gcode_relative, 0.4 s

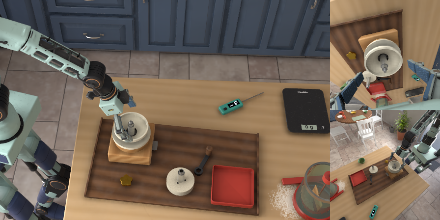R 490 104 1080, 38 9 -92, -21 98 1, 138. Camera 828 -855 2551, -13 57 -81, 97 25 2

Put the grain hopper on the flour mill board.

G91 G1 X-1.0 Y-0.2 Z-1.9 A0.0 B0.0 C0.3 S138.0
